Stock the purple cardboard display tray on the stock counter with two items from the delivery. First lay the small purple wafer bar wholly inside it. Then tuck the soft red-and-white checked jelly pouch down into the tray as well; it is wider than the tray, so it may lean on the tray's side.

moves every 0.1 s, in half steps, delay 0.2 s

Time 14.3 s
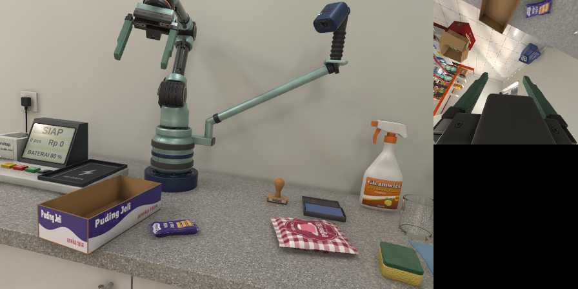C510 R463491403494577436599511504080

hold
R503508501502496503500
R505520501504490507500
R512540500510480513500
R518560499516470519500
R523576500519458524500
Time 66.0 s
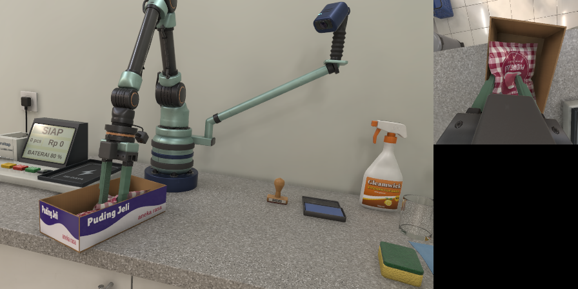C510 R448571408495598483412504548044

R498468501
R500464500
R500462500
R500460500
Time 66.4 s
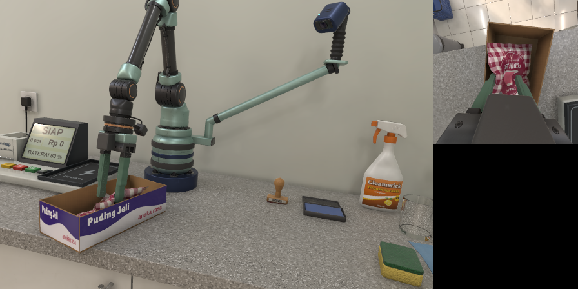C510 R447564409495598483413504549044

R500458500
R500452500500500500536
R501444502
R500438504
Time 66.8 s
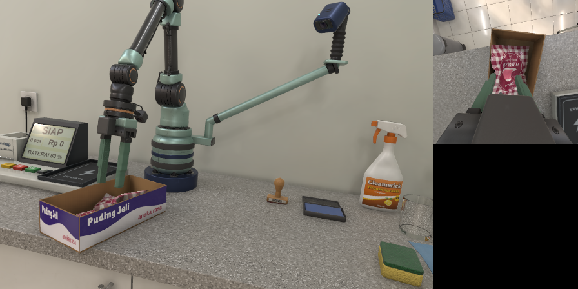C510 R447557409495598483413504549044

R504432511
R505430516
R505440516
R503458512
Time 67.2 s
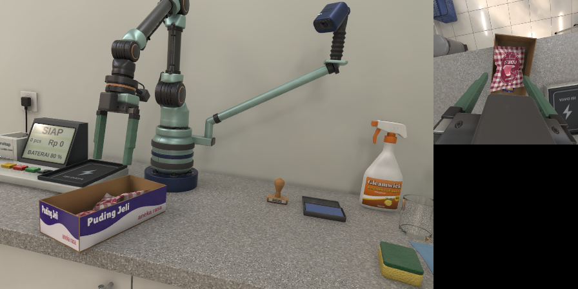C510 R448541411495598483413504549080

R502478508
hold
hold
hold
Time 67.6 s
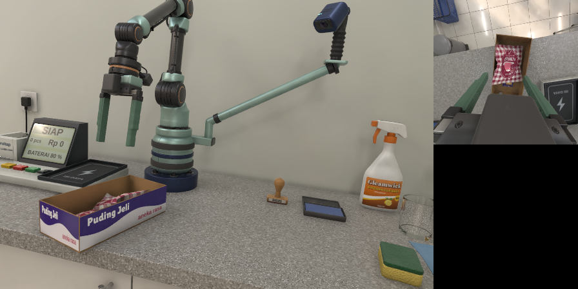C510 R448536413495598483413504549080

hold
hold
hold
hold
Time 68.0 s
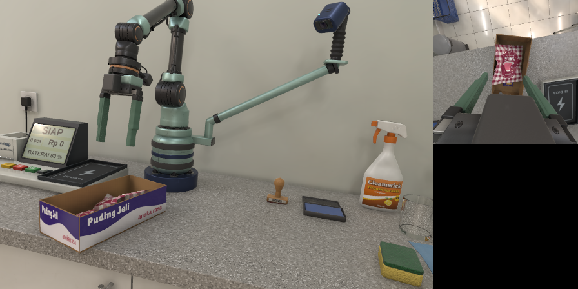C510 R448536413495598483413504549080

hold
hold
hold
hold
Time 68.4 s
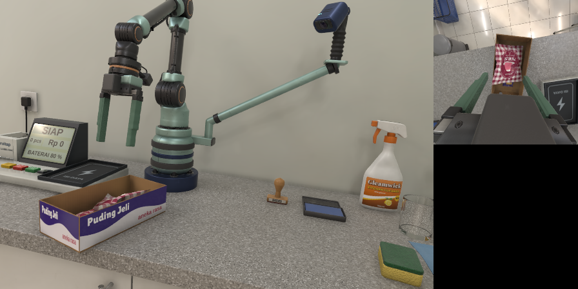C510 R448536413495598483413504549080

done
